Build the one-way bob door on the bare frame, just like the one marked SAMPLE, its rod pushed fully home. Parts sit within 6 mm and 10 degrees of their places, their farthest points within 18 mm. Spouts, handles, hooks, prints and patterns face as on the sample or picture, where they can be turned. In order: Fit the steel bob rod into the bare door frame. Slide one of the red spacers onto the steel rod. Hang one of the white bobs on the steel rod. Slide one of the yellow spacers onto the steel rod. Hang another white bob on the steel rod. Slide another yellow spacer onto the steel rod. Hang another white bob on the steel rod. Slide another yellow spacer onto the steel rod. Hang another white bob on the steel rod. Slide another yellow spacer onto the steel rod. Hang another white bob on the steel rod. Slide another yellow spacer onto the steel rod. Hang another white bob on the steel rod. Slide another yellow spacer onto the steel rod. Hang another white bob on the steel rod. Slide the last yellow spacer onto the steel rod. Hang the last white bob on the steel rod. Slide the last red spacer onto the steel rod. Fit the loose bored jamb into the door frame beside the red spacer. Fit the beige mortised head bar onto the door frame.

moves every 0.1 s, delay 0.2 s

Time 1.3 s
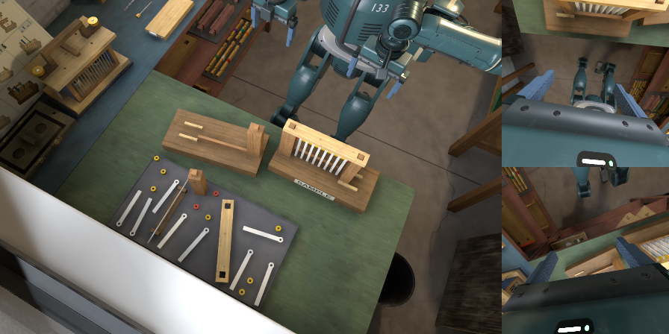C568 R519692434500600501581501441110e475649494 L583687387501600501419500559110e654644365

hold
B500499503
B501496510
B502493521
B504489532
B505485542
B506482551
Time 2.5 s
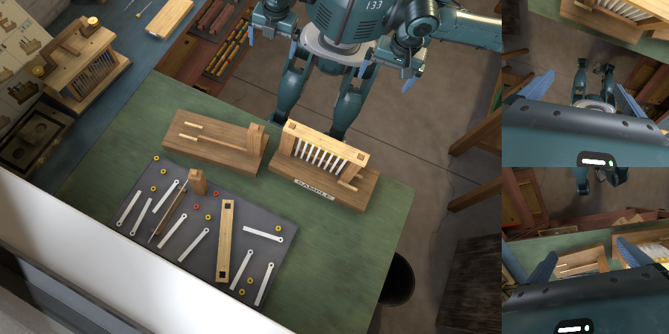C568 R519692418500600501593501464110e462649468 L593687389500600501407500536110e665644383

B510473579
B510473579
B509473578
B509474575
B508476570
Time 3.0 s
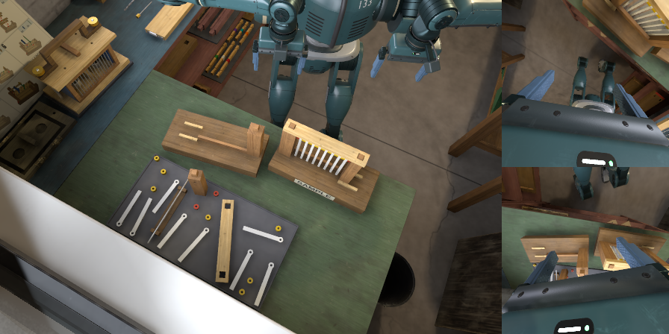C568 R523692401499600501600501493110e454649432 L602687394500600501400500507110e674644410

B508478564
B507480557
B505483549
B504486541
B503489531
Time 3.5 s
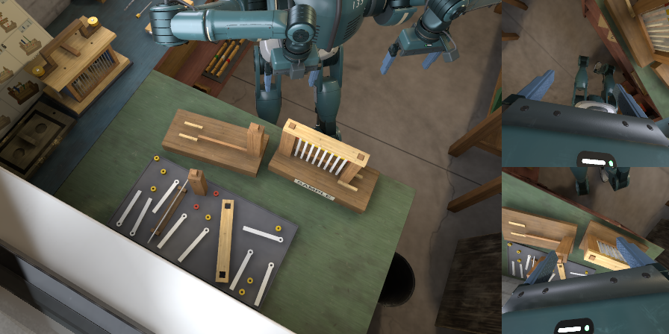C568 R531692387499600501598501518110e456649400 L609687401500600501402500483110e674644434

B502493520
B501497510
hold
hold
hold
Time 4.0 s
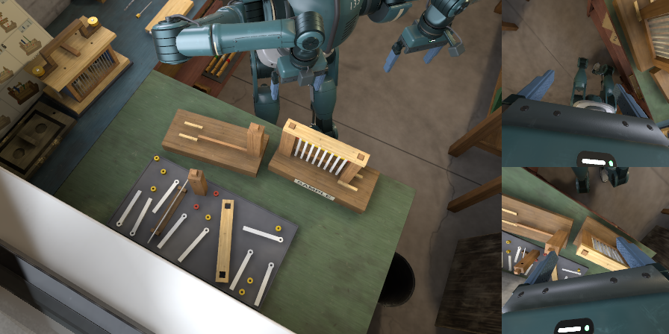C568 R534692383499600501597501526110e460649387 L611687404500600501403500474110e673644444

hold
R500501500 L500501500
R500505500e500505500 L500505500e500505500
R500511500e500511500 L500511500e500511500
R500512500e500512500 L500512500e500512500
R500506500e500507500 L500506500e500507500
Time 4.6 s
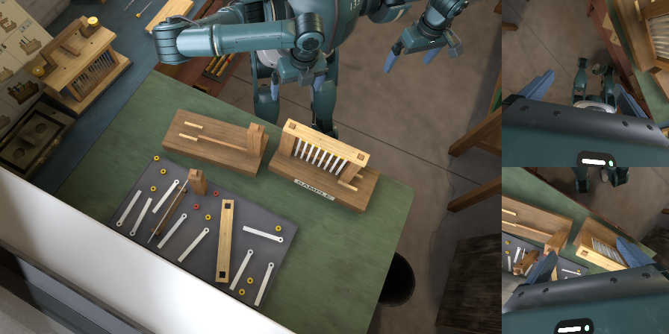C568 R534694384499600501597501526110e460649387 L611689404500600501403500474110e673645444

R500501500 L500501500
hold
hold
hold
B498498494
B494495485
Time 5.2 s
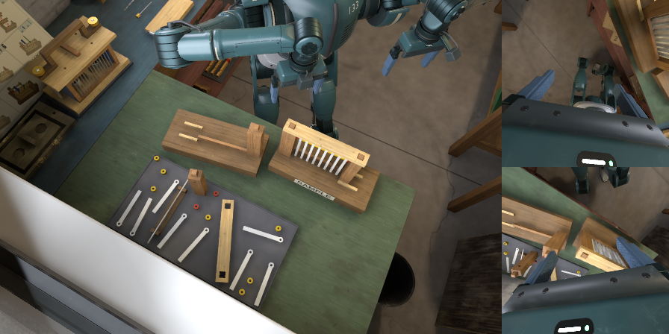C568 R534696384499600501597501526110e460653387 L611691403500600501403500474110e673648444

B492494481
B495496488
hold
hold
hold
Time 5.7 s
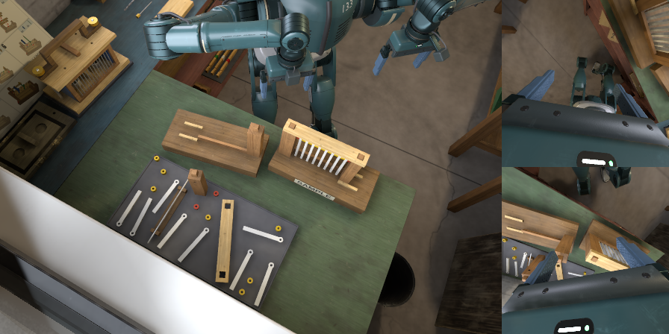C568 R527696387500600501598500522110e454653393 L605691403500600501402500479110e669648441

hold
hold
hold
R498501498500502500460
R496501497500504499460
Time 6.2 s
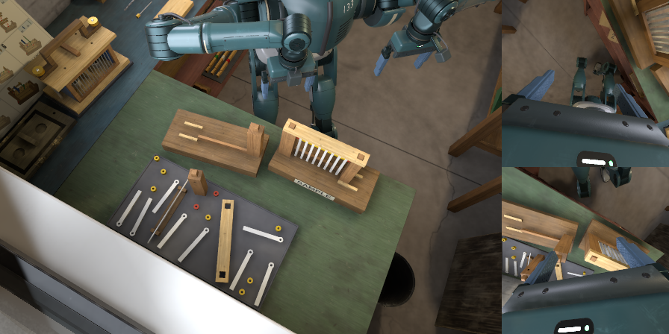C568 R528696386499600501598501522110e454653393 L606691403500600501402500478110e669648441

R497501498500503499460 Le502507495
R500500500500501500460 Le503514489
R501500500500500500460 Le503517487
R500500500500500500460 Le502516488
R498501498500501499460 L498500500500500500460e500514488
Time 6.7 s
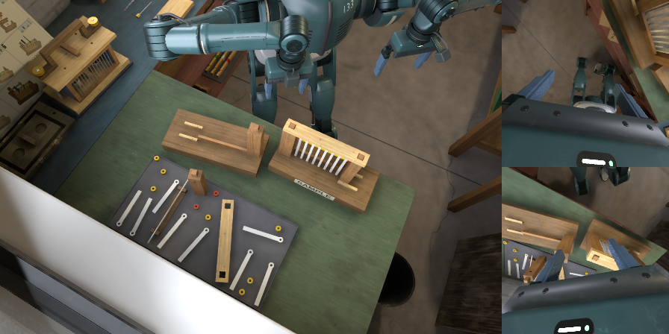C568 R527697385500600501598500518078e453653393 L606691403500600501402500478110e670651439

R493502494501507498460 L493500498499501500500e497507489
R488503490501512497461 L485501496497502500500e492498489
R485504488501515496500 L473501493495503500500e485491485
R483505486502518495500 L461500490493504500500e477487479
R483506485502519495500 L452500487491505501500e469485475
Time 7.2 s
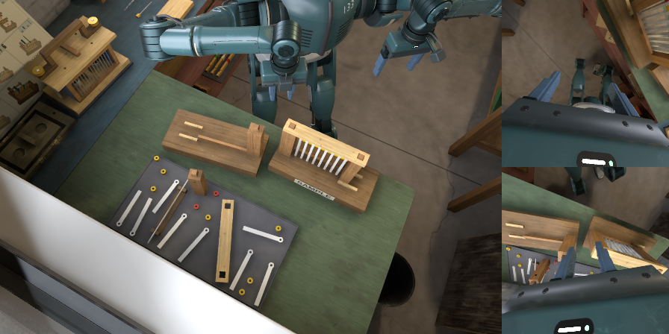C568 R524698382504600501600496506033e449656395 L601692402500600498402500480085e669656433

R483506485501518495500 L448501486490506501500e464484474
R483505485501518495500 L447501486490506501500e461485476
R483505485501518495500 L446501486489506501500e458486478
R483505485502518495500 L446500486489506501500e456487481
R483505485502518495500 L446500486490506501500e455488483
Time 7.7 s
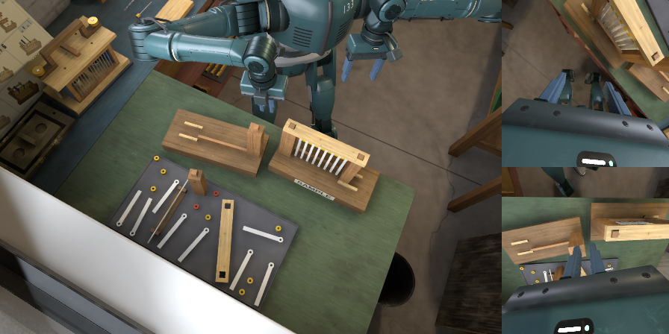C568 R514701374514599501595487472016e440663401 L575692395498598481401496491070e651648420

R483505485501518495500 L446500486490506501500e454490486
R483505485501518495500 L446500485489506501500e454492490
R482505484501518496500 L446500485489506501500e454494493
R482505484502518496500 L446500486489506501500
R483505485502518495500 L446500486489506501500
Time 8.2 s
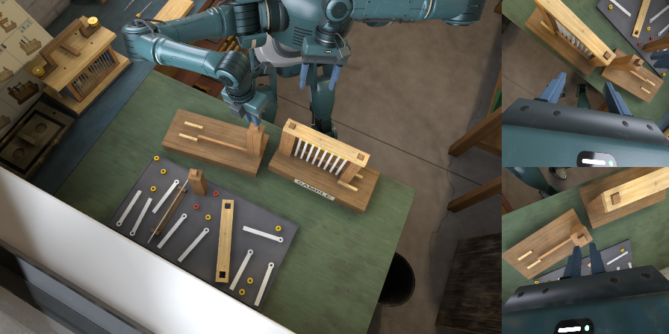C568 R505704366523597498578481441016e433670407 L546692387494593463400495503070e626642411

R483505485501518495500 L447501486489506501500
R482505484501518495500 L451504486489507501500
R482505484501518495500 L458511487489507501500
R483505484502518495500 L470523489489506501500
R483505484502518496500 L481534491489506501500e484514494
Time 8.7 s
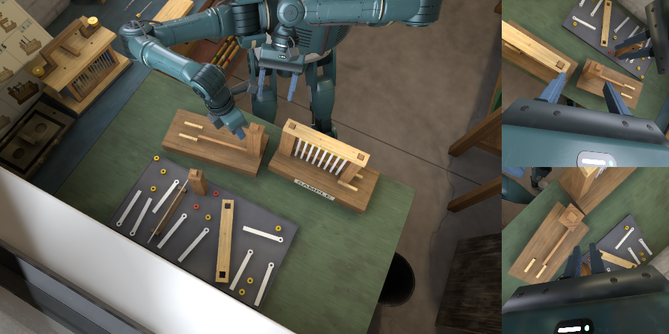C568 R495706357530595492552477418016e429676413 L518694379488584447401496515070e601642409

R482505484502518496500 L491544493489506501500e491517491
R482505484502518496500 L496549495490506501500
R482505485502518496500 L498545496491506501500
R482505485502518496500 L499537497493505500500e494519491
R482505484502518496500 L500526498495503500500e497520490
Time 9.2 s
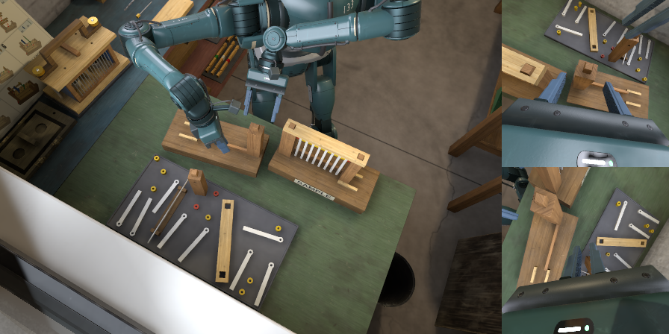C568 R486709349533593485519478404016e426680416 L510715376480572433404499527070e592649407

R482505484502518497500 L500515499e499515493
R481505484502518496500 L500506499499500500500
R481505484502518496500 L500502499499500500500
R481505484502518496500
R482505484502518496500
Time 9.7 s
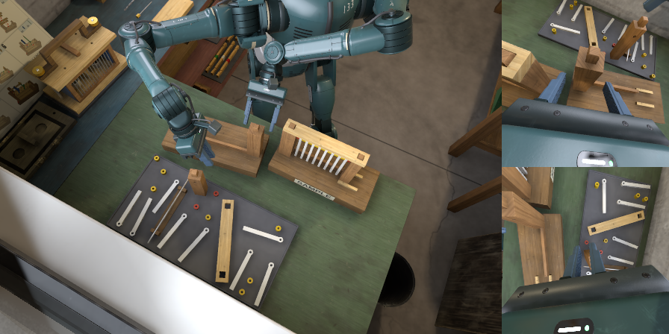C568 R476712340533591477484482403016e426682418 L510725375477567430405500531070e590657403

R481506485502519496500
R481506485502519496500
R481505484503518496500
R482505484503518496500
R481505484502518496500
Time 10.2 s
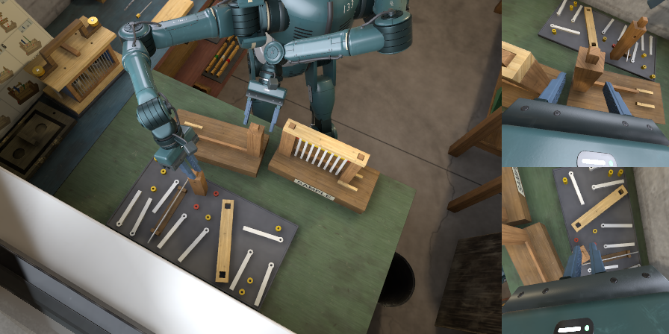C568 R465715331531590469450488414016e425682419 L510725375477567429405500531070e590657403

R481505484502518497500
R481505485502518497500
R481505485501518496500
R480505484500519496500e502496497
R480506484500519497500
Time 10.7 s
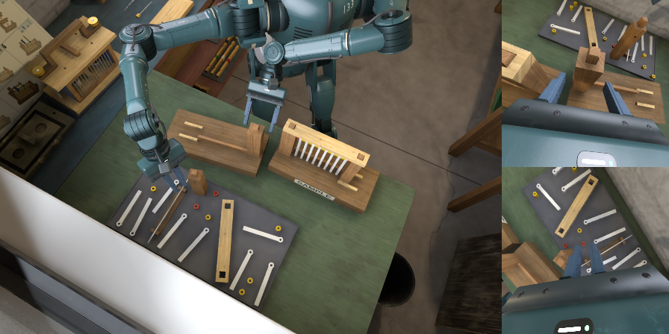C568 R455718323526590464424496436016e426682416 L510725375477567429405500531070e590657403

R482506485499518497500
R484510487499518497500
R486514489499519497500
R489518491499519497500
R491521493499518497500
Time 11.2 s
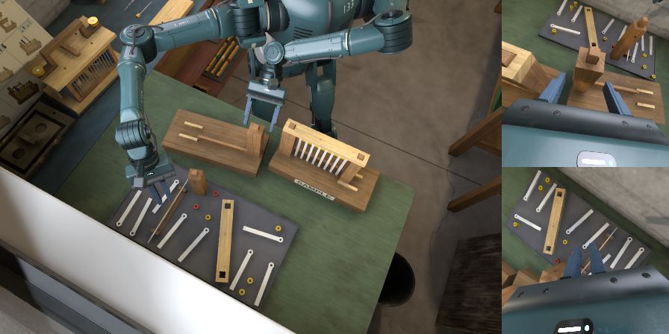C568 R445722315517588455406501466016e427681414 L510725375477567429405500531070e590657403

R491522494499518497500
R492522495499519497500
R492522495500519497500
R492523494500518497500
R492523494499518497500
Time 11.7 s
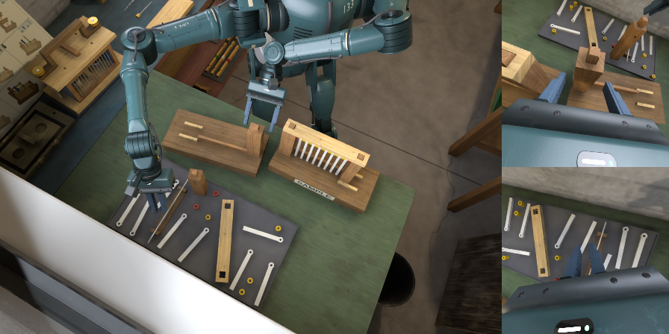C568 R441734311505587450400506501016e427683414 L510725375477567429405500531070e590657403

R492523495499519497500
R492521495499518497500
R493519496499516497500
R494516497499514497500e505498491
R496511498500510498500
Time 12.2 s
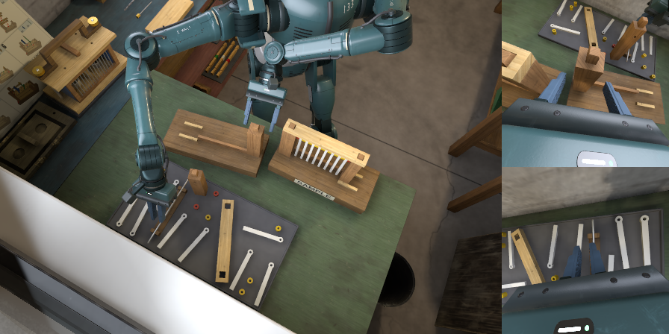C568 R436746308492586449407512534016e429684410 L510725375477567429405500531070e590657403

R497505498500505499500
R499503499500502500500
hold
hold
hold
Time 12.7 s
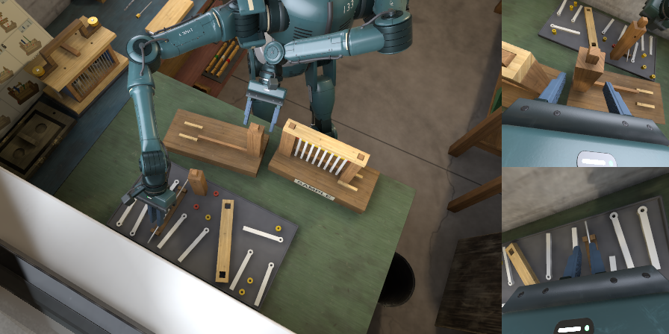C568 R435750307488586450412514545016e431683407 L510725375477567429405500531070e590657403

hold
R499505501
R499510501
R499517501
R500521501
R499519502
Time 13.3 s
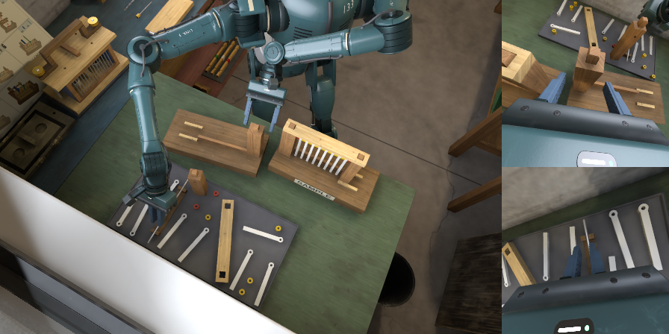C568 R434753308488586450412514545016e431684407 L510725375477567429405500531070e590657403

R499512501
R500505500
hold
hold
R500500500500501500484
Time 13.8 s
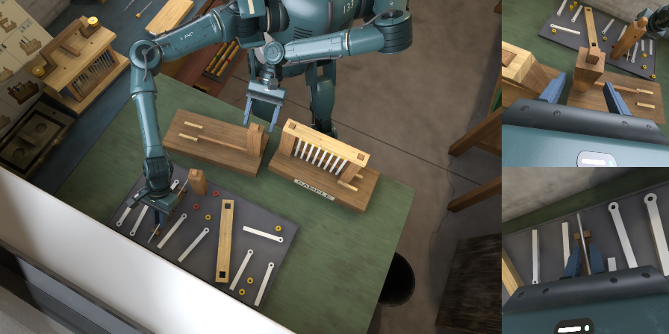C568 R434760308488586450412514545016e432685406 L510725375477567429405500531070e590657403

hold
hold
hold
hold
hold
hold
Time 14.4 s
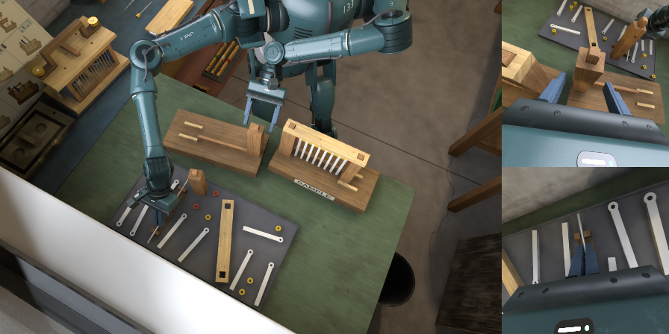C568 R434760308488586450412514546004e432685406 L510725375477567429405500531070e590657403

hold
R500495500500499500500 L500502498
R501489501500498500500 L499504496
R504479504500496500500 L498508493
R506471507501492499500 L497511490
R509466510502488498500 L496512489e499515494
R512465513502484498500 L496512489e501520492
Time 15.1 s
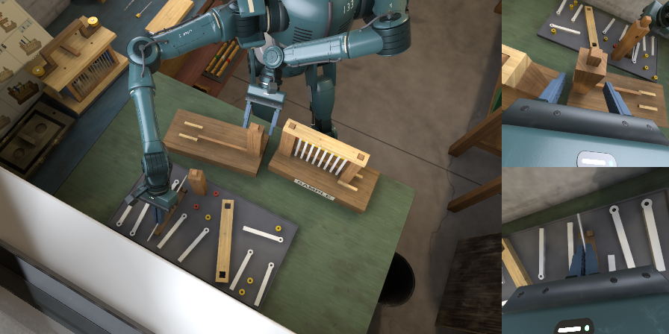C568 R435754309490586450410514542004e430685408 L509728372477567429405500531070e589658403

R513464515502482498500 L498509491e502517494
R513464516502482498500 L499506495500500500460e502511496
R514464517502482498500 L499502497500500500460
R514465516502481498500 L500500499500500500460
R513465516501481499500
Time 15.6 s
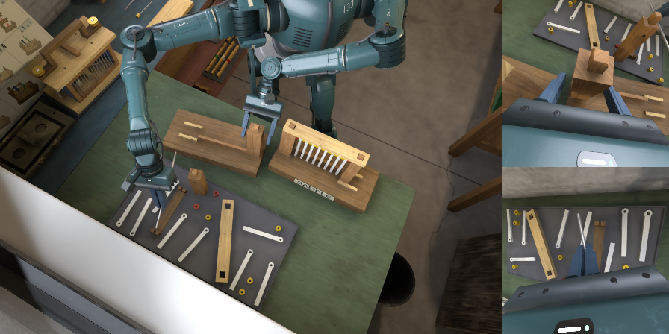C568 R442734317508588453402516513004e426684417 L508733368477567429405500531070e589666400

R513465516499481500500
R513468518498482501500 L500500500500500500460
R514473519498482501500 L500500500500500500460
R517481523498482501500 L500500500500500500460
R519490528498482501500 L501500500500500500460
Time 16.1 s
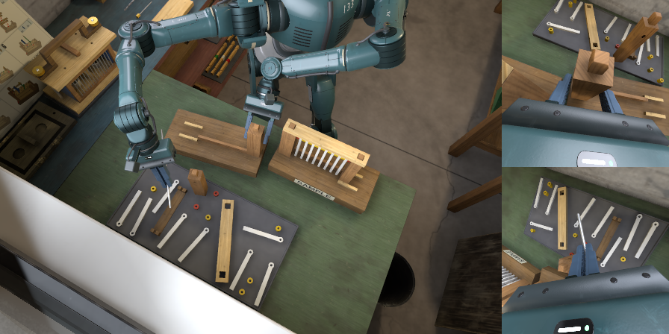C568 R449716326524587458404516479004e424684422 L508733368477567429405500531046e589666400

R520499532498481501500 L501500500500500500490
R521505534498481501500 L501500500500500500490
R522507535497482501500e497517521 L501500500500500500490
R522507535497482501500e498518518
R522507535498481501500
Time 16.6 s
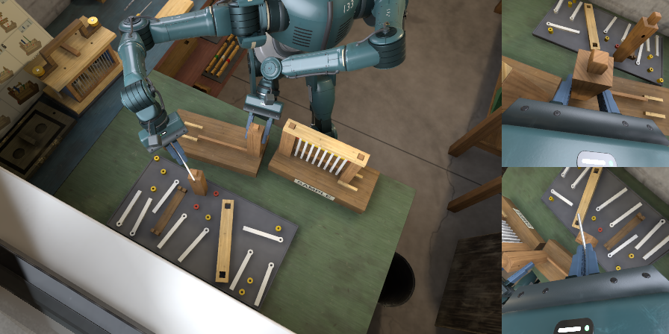C568 R459713343536586465417513446004e422689430 L508733368477567429405500531042e589666400

R522507536498481502500
R522507535497482502500
R522508534497482502500
R523510533497482503500
R523511531497482503500
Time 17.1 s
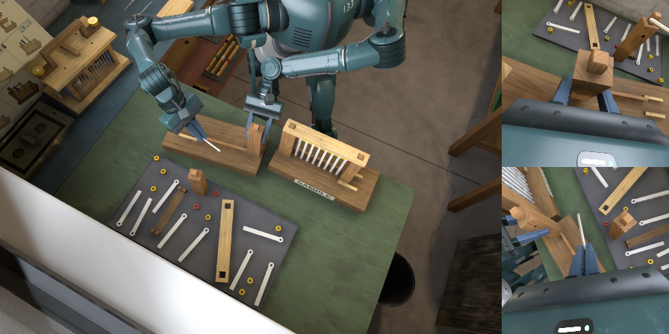C568 R471717362544586474440507420004e421697441 L508733368477567429405500531042e589667400

R522511525498484502500e501507507
R520509518498486501500e502505500
R515505510499490501500
R509502504499494501500
R505501501
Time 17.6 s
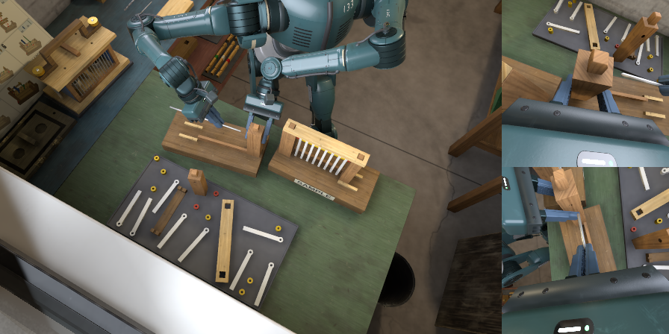C568 R482722376547586483466501406004e421702446 L508733368477567429405500531042e589667400

hold
hold
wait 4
R502498499
R504497498
R505497497
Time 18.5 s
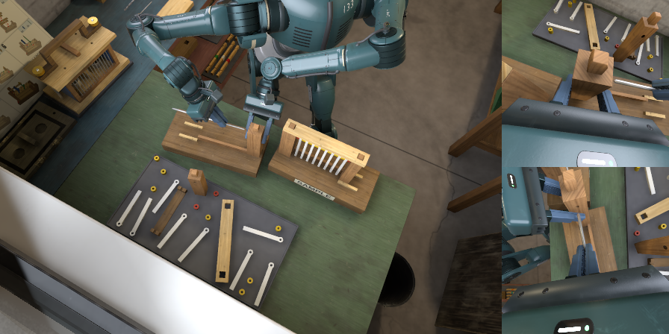C568 R484723376547587484469500405004e421701445 L508733368477567429405500531042e589666400

R505498497
R504500498
R504502499
R504504500
R504504500
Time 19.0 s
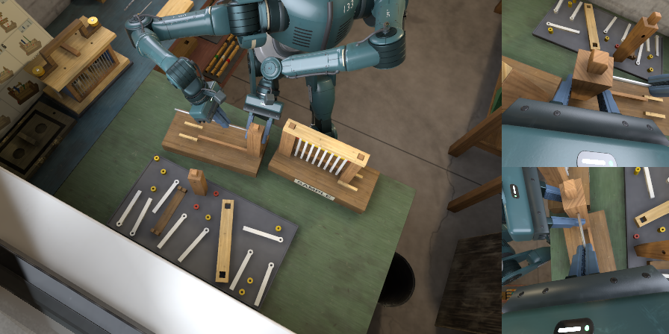C568 R486722375547587484469500405004e421699443 L508733368477567429405500531042e589666400

R504502499
R505500498
R507500498
R508500497
R507500498500500500500
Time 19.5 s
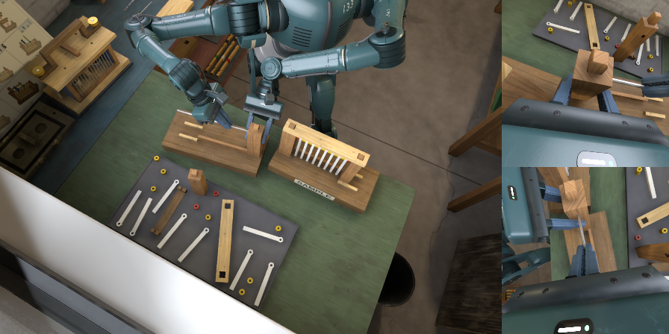C568 R488723375547587484469500405004e421698442 L508733368477567429405500531042e589666400

R506500498
hold
hold
R507500497 L497500501
R509500496 L496500501
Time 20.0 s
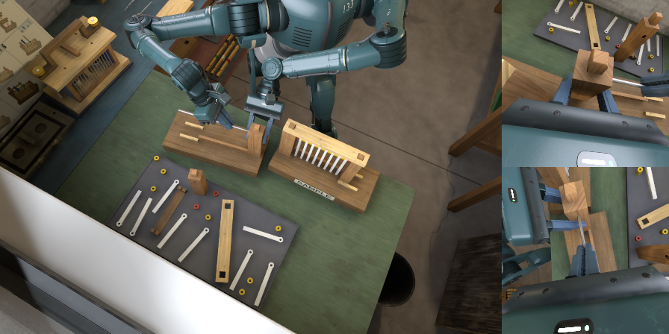C568 R489723374546587485469500405004e421697441 L508733368477567429405500531042e590666400

R513500495 L494500502500501501500
R517501494499500498500 Le498505499
R519501494 L493500502
R519500494
R519500493499500497500 L492500503
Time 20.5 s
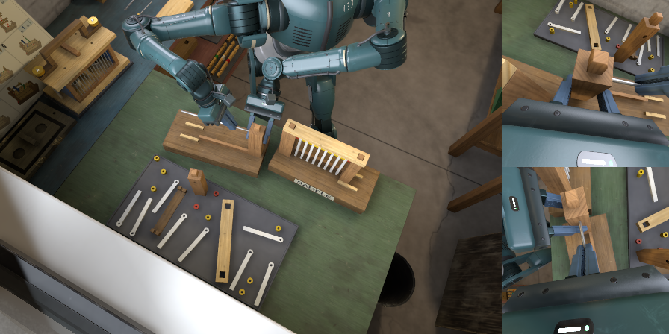C568 R492723373546588485469500405004e421695438 L509733368477567429405500531042e590667399

R518501493 L491500503
R516500494 L490500503501502502500
R513500495
hold
hold
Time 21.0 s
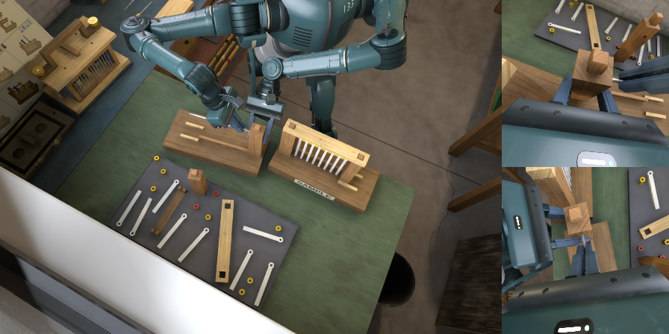C568 R497723372546587485469500405004e421692433 L509733368477567429405500531042e590667399

R510500496
R511500496
R512501496
R512501496
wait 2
R506500498 L494500502
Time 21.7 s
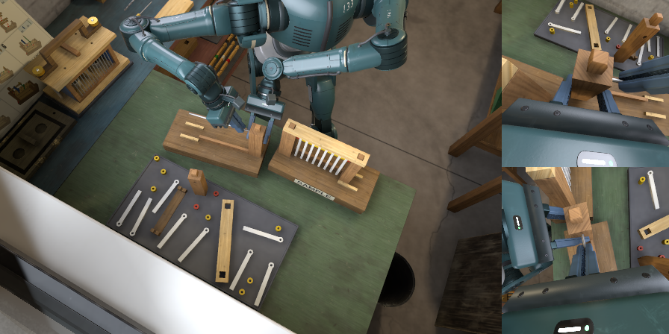C568 R497723372546588485469500405004e421691433 L509733368477567429405500531042e591667399

R501499500 L499500501
R500499500 L500500500
hold
hold
R500498500499500498524 L500500500501501502525
hold
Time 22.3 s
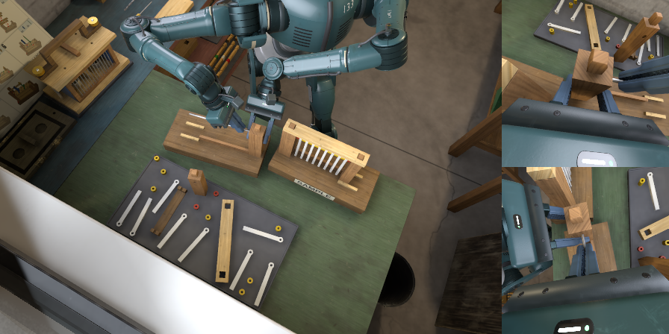C568 R497723372547587485469500405004e421692434 L509733368477567429405500531042e591667399

hold
hold
hold
hold
R499498500 L501498502
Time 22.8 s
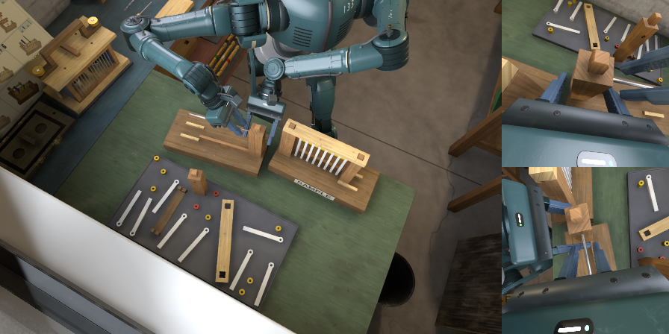C568 R497722372549586484469500405028e421693435 L509733368475567430405499532067e591667399

R497494501 L502495505
R494487502501499502500 L504489510
R493480503502497505500 L507481516
R493478501503495509500 L510472518e512484503
R492482497504494512500 L514463517e517481504
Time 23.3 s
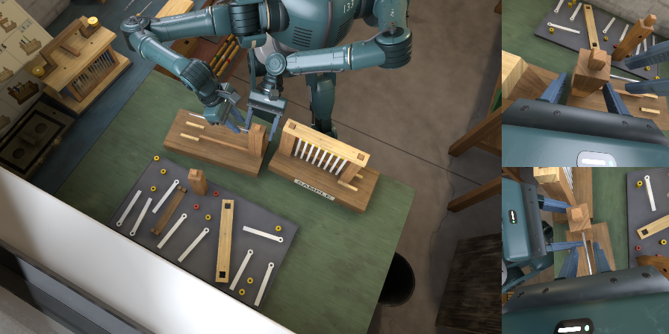C568 R496718372547587485470500405028e421693435 L510729371475567430405499532067e593666399

R491493491504492514500 L515459514
R491507485503491515500 L514460509
R490519481503491516500 L512467505
R489526478503491516500 L508478503
R488529476502491516500e512485475 L504489502
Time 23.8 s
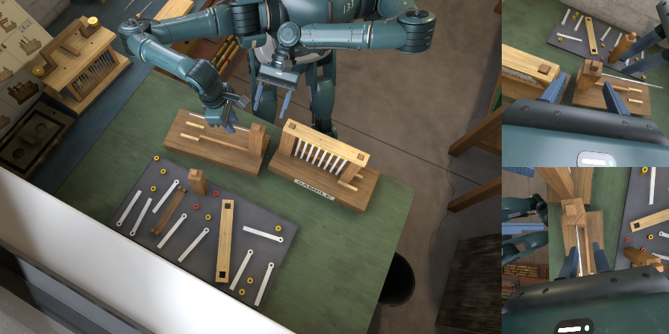C568 R491715368526596496484500401028e424684422 L517709378475567430405498532067e601655402

R487530475501491516500 L501496500
R487528474500491517500
R488529475499492517500
R488528475498493517500
R488528475498493517500
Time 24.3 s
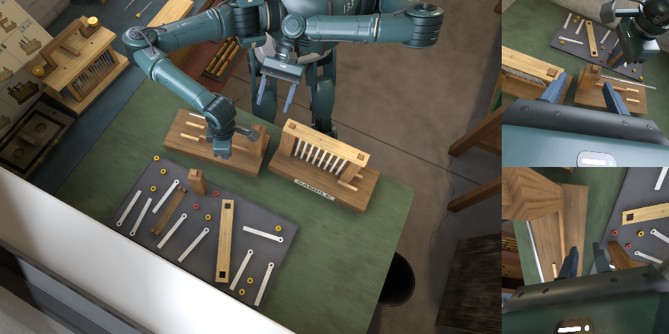C568 R484731355496600501501501400028e431676408 L519705379475567430405499532067e604652403

R488527474497493517500e521495475
R488527473497493517500
R488525475498493516500
R490522479498494515500
R493517483498495511500
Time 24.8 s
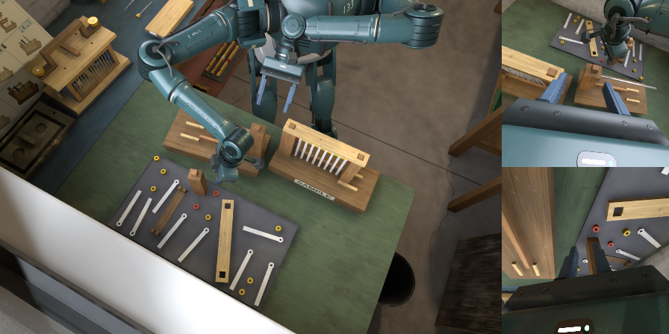C568 R478746341464593495514500401028e442674394 L519705379475567430405499532067e604652403

R496511489499497507500
R497506494499499504500
hold
hold
hold
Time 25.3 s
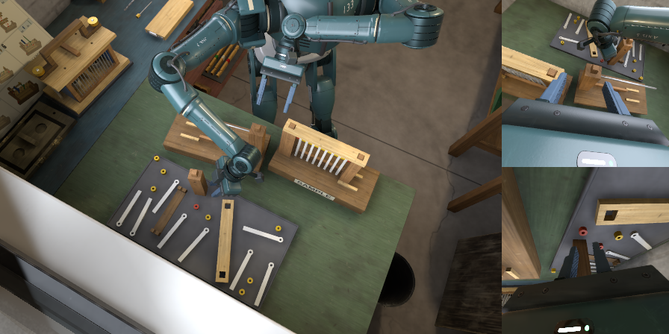C568 R475753334451587490520500402028e450676387 L519705379475567430405499532067e604652403

R500500500
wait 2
R500504500
R500509500
R500516500e501513497
R499520500e501515497
R499517500e501509498
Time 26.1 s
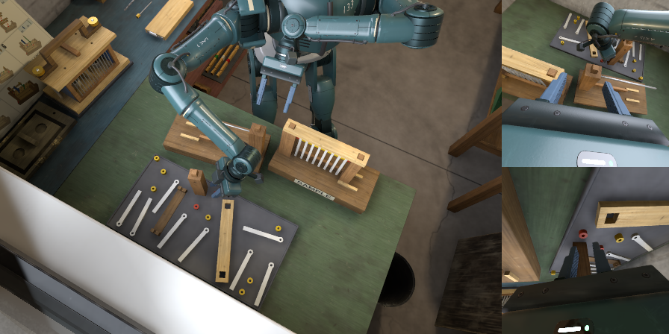C568 R475755334451587490520500402028e450677386 L519705379475567430405499532067e604652403

R500511500e503505497
Re501502499
R500502500
R500500500500499500472
hold
